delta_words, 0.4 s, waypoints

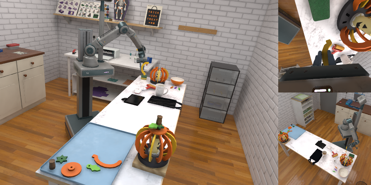R 98 594 2129, 12 86 -50, 97 -21 -13, 19. Base. Camera 738, 4 38 92, 99 -11 0

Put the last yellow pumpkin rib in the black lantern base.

R right 42 down 28 away 36 tipnear 5 cw 1 tipright 3 close 19 B500500500
